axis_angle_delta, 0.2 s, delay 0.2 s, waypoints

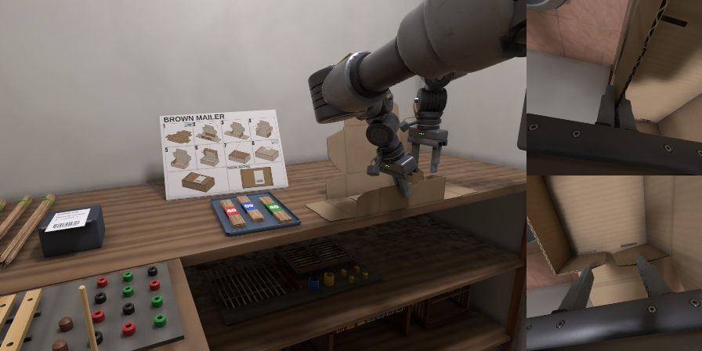R 609 -250 87, 1 0 -100, 100 -3 1, 62. L 534 -90 49, -3 -43 -90, 100 -7 0, 3. Base. Camera -121 651 362, 88 -40 -26, -43 -90 -4

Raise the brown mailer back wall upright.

right position: -2.0 0.4 -1.0; rotation: -0.27 0.78 -0.56 1.1; gripper: 6.2
left position: -1.6 0.2 0.0; rotation: 0.40 -0.72 0.57 1.3; gripper: 0.0
base: 0.0 0.0 0.0
